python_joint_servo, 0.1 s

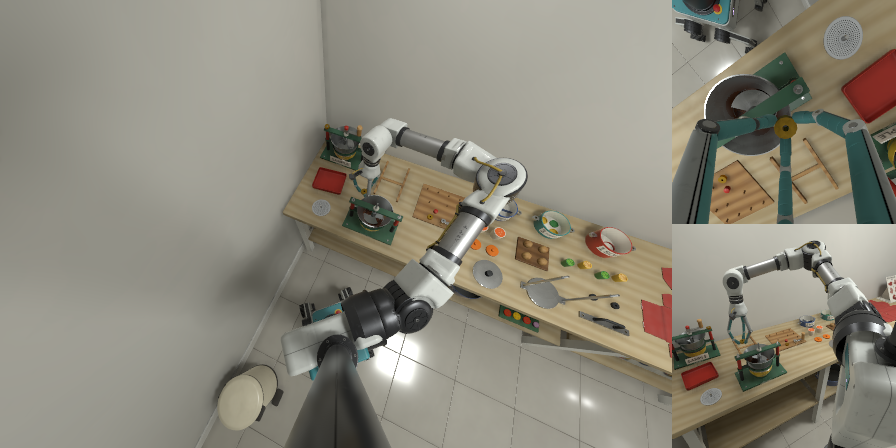R joints -46 125 40 97 -68 75 -136, 505 -312 1046, 0 0 -100, 96 -27 -1, 23, tips 0 -17 199, 18 8 201, -15 11 200. Torso joints 391. Camera 49 -27 1892, 38 -13 -92, -32 -95 0
arm.servo_j([-0.809, 2.173, 0.693, 1.697, -1.195, 1.311, -2.373])
arm.gripper.move(0.023)
arm.move_thumb(0.000, -0.017, 0.199)
arm.move_index(0.018, 0.008, 0.201)
arm.move_middle(-0.015, 0.011, 0.200)
torso.move(0.391)

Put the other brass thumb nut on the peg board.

arm.servo_j([-0.688, 2.015, 0.586, 1.700, -1.253, 1.366, -2.034])
arm.gripper.move(0.008)
arm.move_thumb(0.000, -0.007, 0.197)
arm.move_index(0.000, 0.000, 0.194)
arm.move_middle(0.002, -0.001, 0.193)
